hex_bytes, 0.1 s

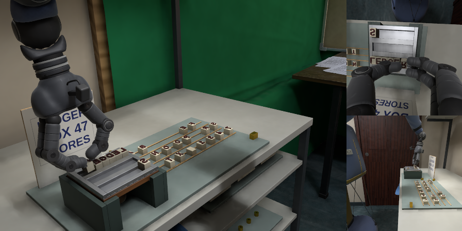R -187 311 566, 19 98 -8, -69 8 -72, 9, tips 0 -17 158, 15 15 160, -15 14 160. Base. Camera 421, -2 37 93, 100 5 0

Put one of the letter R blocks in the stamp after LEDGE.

7FC7FC8087FD7D77F6FFF800800800800800800800800800800800800
